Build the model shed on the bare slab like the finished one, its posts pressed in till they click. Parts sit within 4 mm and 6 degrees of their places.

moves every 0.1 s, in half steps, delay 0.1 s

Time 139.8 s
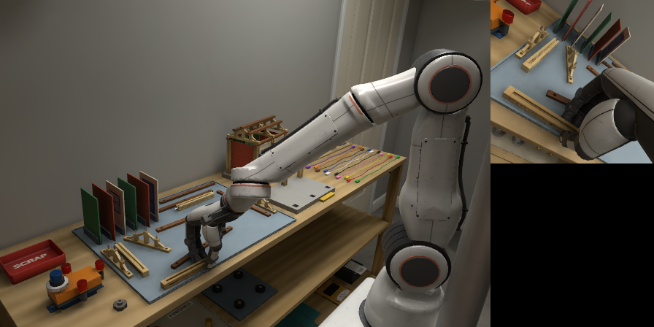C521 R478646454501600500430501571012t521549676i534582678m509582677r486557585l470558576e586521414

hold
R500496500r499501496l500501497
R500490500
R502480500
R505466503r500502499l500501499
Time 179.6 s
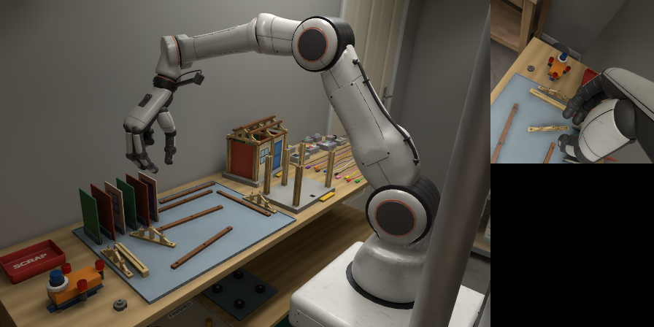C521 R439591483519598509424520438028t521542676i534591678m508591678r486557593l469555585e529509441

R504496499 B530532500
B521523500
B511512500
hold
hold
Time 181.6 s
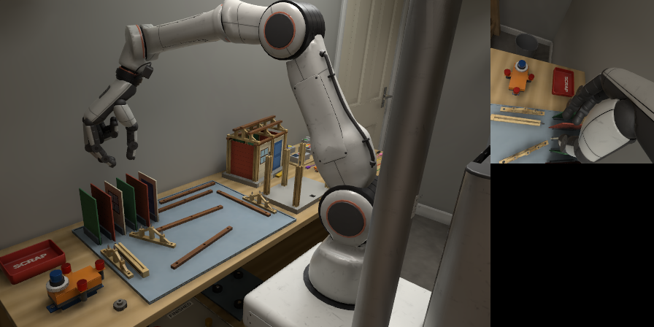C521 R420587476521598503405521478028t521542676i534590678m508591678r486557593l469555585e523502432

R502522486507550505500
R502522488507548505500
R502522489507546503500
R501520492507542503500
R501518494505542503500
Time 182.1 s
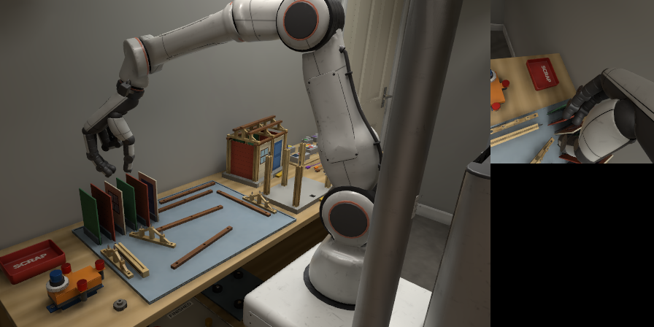C521 R420593473519598499404519522028t521542676i534590678m508591678r486557593l469555585e529498425

R503516493505540503500
R503518493507538503500
R503518493506538501500
R501516496504540501500
R501518496504540501500
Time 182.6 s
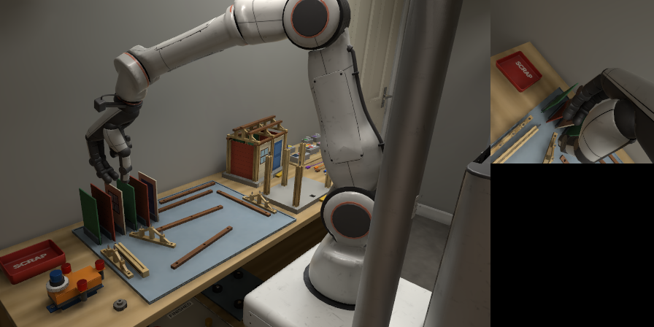C521 R420598471516599495420516557028t521542676i534590678m508591678r486557593l469555585e530497421

R503518495506542501500
R503518495506544501500
R503520495507548503500
R503524495507552503500
R503526495506556501500
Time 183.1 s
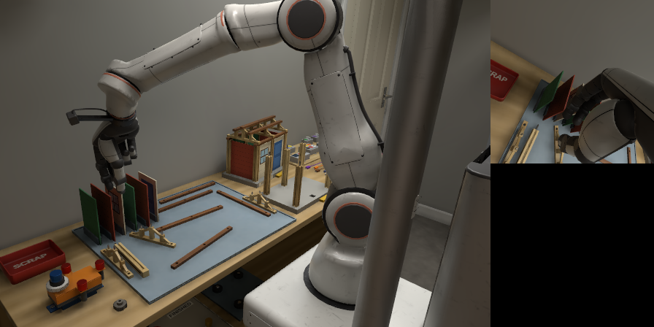C521 R420604470511599494453511588028t521542676i534590678m508591678r486557593l469555585e526498420

R501528496506558501500
R501532496506562501500
R503534495506566501500
R503534495506568501500
R503536495506570501500
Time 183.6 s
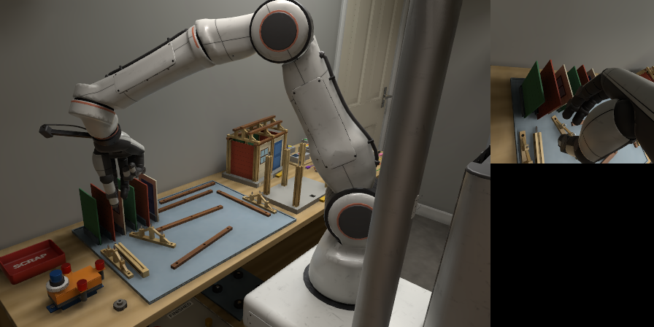C521 R419613469505600494512505599028t521542676i534590678m508591678r486557593l469555585e512505419

R503538495506568501500
R505540495506566501500
R505542495504564501500
R504544497504558501500
R504546497504548501500
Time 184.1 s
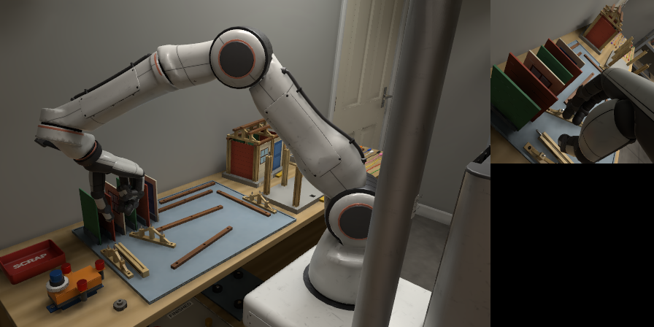C521 R419623468501600498562501578028t521542676i534590678m508591678r486557593l469555585e496517421

R504542497502532502500
R504538499500518500500
R502532500
R504522499
R504510499
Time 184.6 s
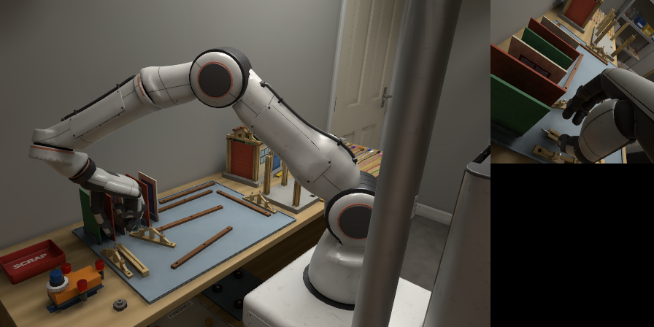C521 R419633468500600499574500568028t521542676i534590678m508591678r486557593l469555585e490524423

hold
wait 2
R504514501
R504530501
R504536501
R504534501
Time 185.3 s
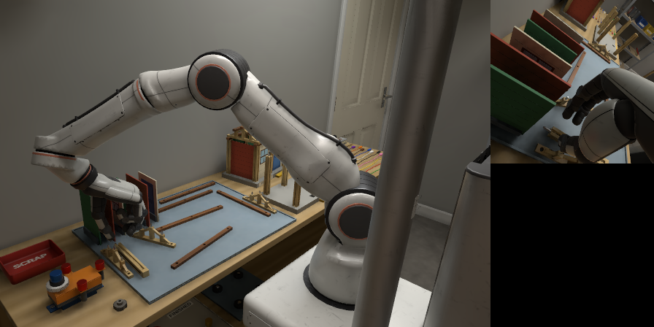C521 R419638468501600499573500568028t521542676i534590678m508591678r486557593l469555585e488526424

R504526501500500502500
R504520501
R504512501
R502510502
R502506502
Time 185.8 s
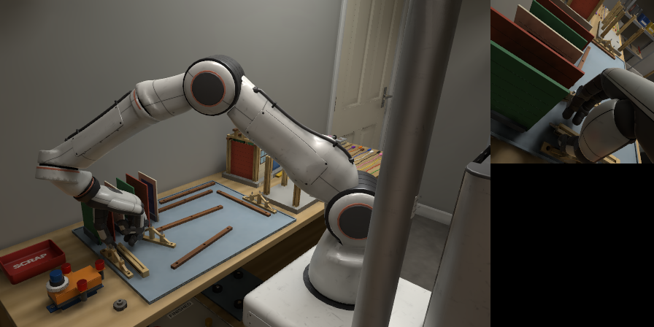C521 R420644468500600499573500568028t521542676i534590678m508591678r486557593l469555585e487528424

R504506501
R504506501
R504504499
hold
R502498500
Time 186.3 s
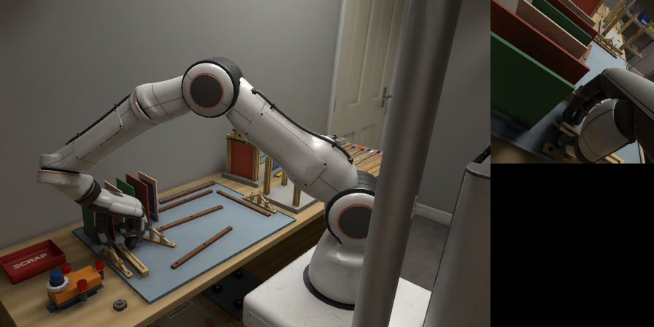C521 R420646468500600500573500568028t521542676i534590678m508591678r486557593l469555585e486529424

hold
hold
Rt500502500i500497500m501498500
Rt500504500i500495500m501496500
Rt500504500i500494500m500496500
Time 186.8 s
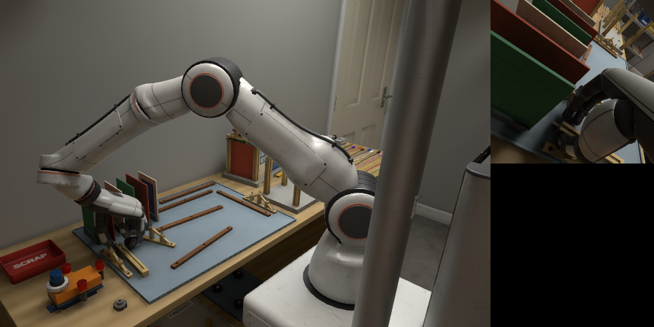C521 R420646468500600499573500568024t521544676i534588678m509589678r486557593l469555585e486529424

Rt500504500i500494500m500495500
Rt500504500i500494500m500495500
Rt500499500i500499499m500495500
Ri500500499m500495500
Rt500501500i500498500m499500500
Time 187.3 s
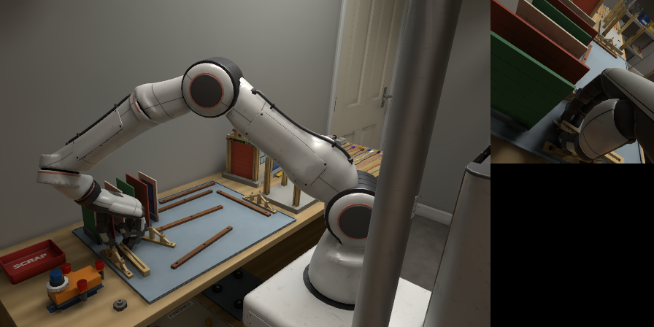C521 R420646468500600500573500568016t521545677i534583678m509583678r486557593l469555585e486529424

Rt501512497i499493499m500497498r500500499l501500499
Rt502523493i498489496m499493496r500500496l501501496
Rt503529490i497486494m499488494
Rt503527491r500500496l501501496
Rr500500496l501501496
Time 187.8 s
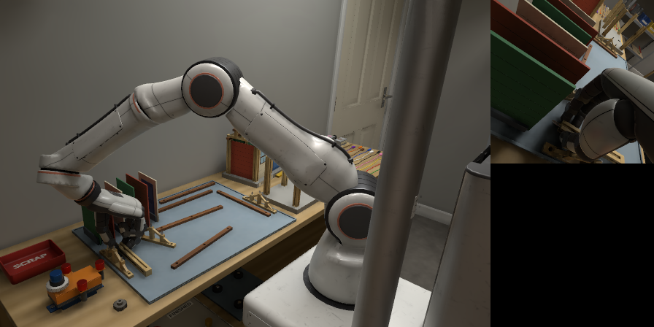C521 R420646468500600499573500568012t521548676i534581678m508582677r486557590l470556581e486529424

Rr500501496
Rr500501496l500501497
Rr500501496l500501497
R504494499
R504488501r500501496l500501497
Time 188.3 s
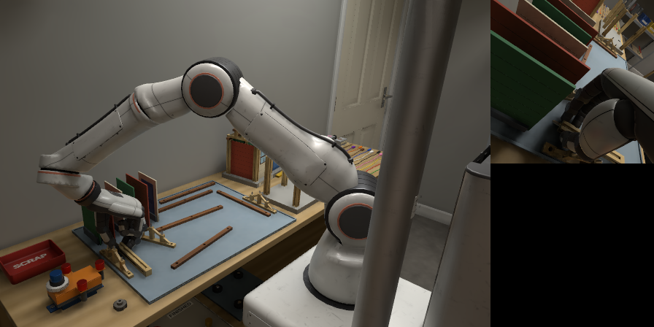C521 R420646468500600499573500568012t521548676i534581678m508582677r486558583l469558575e486528424

R506470501496502501500
R511452502490504500500
R524438508472510501500r499502499l500501499
R538430510452516504500
R540412510437516512500
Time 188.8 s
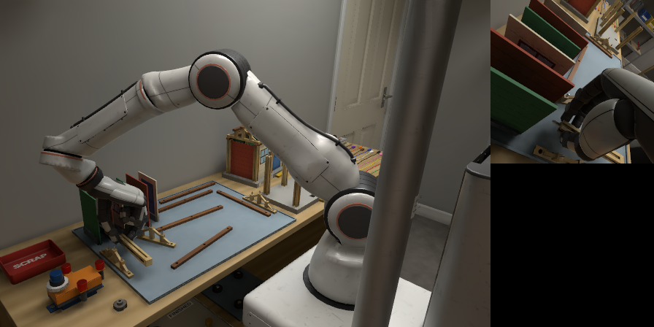C521 R423636468499599485577511563012t520548676i534581678m508582677r486560580l469559573e494522429

R535394504429514522500
R525374504427508534500
R515364506430502544500
R509356509436498553500
R509354517445496560500
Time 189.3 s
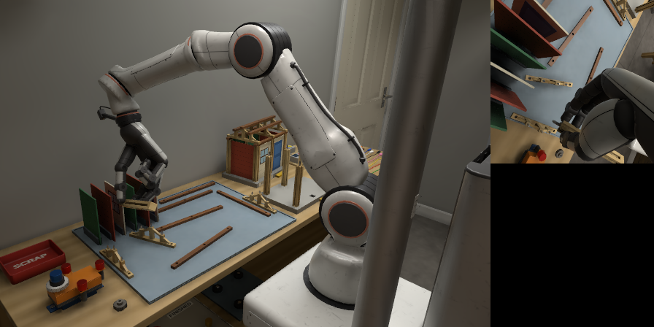C521 R428599467467562429565570530012t520548676i534581678m508582677r485561580l468560572e513510440

R510348527454496568500
R514348534463496573500
R521350543474496575500
R530352550480498578500
R540360556490502577500
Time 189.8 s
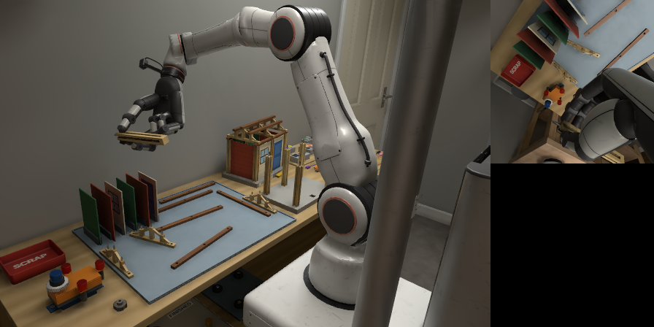C521 R431555476447508416504600507012t520548676i534581678m508582677r485561580l468560572e531503443

R547366563497506580500
R560370571503510583500
R569380576511514579500
R580390582517522578500
R589402585522528575500
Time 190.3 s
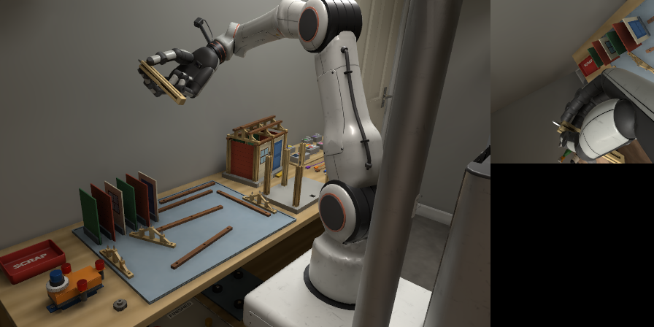C521 R445523493446478419443581517012t520548676i534581678m508582677r485561580l468560572e544499442

R600420589528534572500
R606436590529540566500
R612458593530546560500
R619474594533552553500
R623494594532558546500
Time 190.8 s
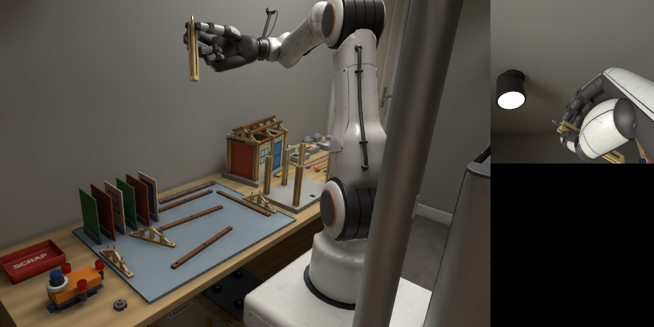C521 R476505521434466433426519564012t520548676i534581678m508582677r485561580l468560572e553498441

R625512593528562538500
R628534593525566530500
R628550589522566523500
R622564578517564516500
R618578568511562508500
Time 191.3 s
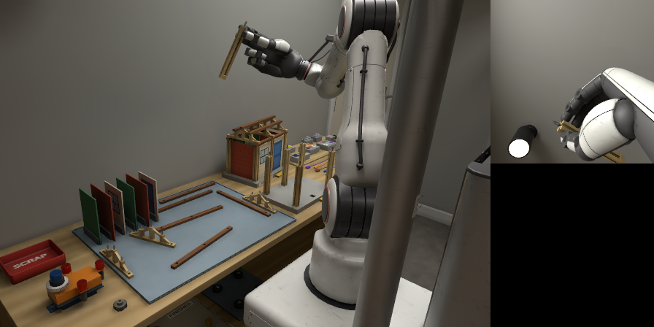C521 R507512544414462465468486594012t520548676i534581678m508582677r485561580l468560572e561499444

R615594560507560503500
R610602553502556500500
R604612544497554494500
R598616533492550491500
R593626523490548489500
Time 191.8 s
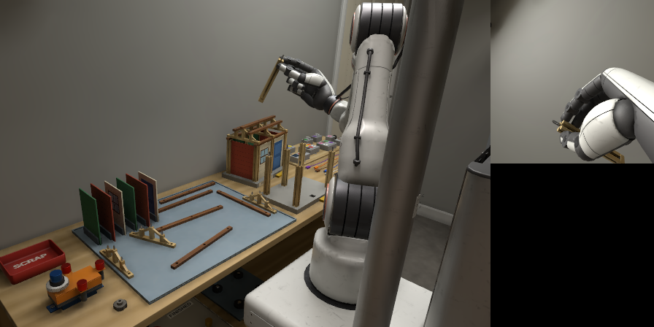C521 R537539561407464512520482596012t520548676i534581678m508582677r485561580l468560572e568503450

R587636514486544488500
R580638503482538487500
R574642494479536485500
R562640484477532485500
R553640475475528486500
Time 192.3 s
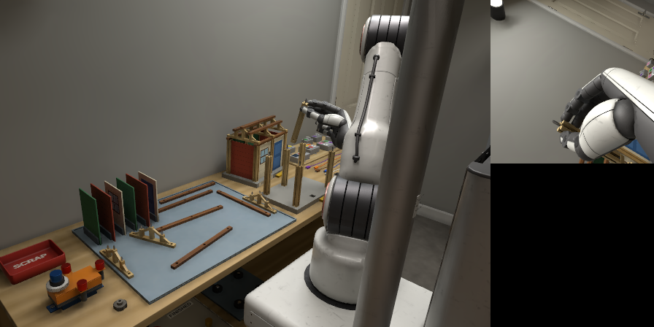C521 R562580564417482552555491583012t520548676i534581678m508582677r485561580l468560572e576509458

R544630469475524486500
R533612468478518487500
R520584472484512490500
R511560480489508494500
R504534489493504497500
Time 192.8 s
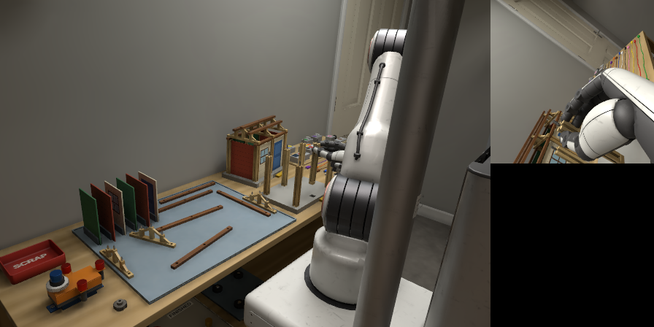C521 R570606558425498566566499575012t520548676i534581678m508582677r485561580l468560572e582515463

R499516496
R498506498
hold
hold
R500498498
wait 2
